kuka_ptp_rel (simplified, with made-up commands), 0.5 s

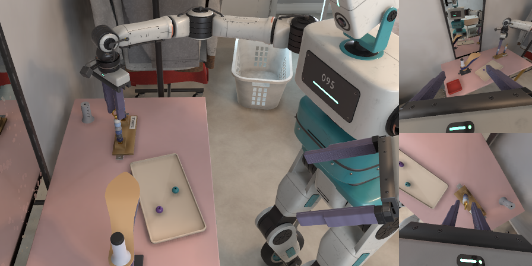R joints 87 42 -79 51 -97 96 -13, 591 -411 933, 0 -1 -100, 37 -93 0, 36. L joints 32 70 23 122 -74 86 5, 416 288 1227, 66 -57 -48, -63 -77 5, 128. Torso joints 348. Base. Camera 793 652 1774, -32 -68 -66, -91 41 1

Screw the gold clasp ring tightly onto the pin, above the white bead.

R: PTP_REL {A1 0.48, A2 0.11, A3 -1.12, A4 0.06, A5 0.80, A6 -0.42, A7 -59.57}
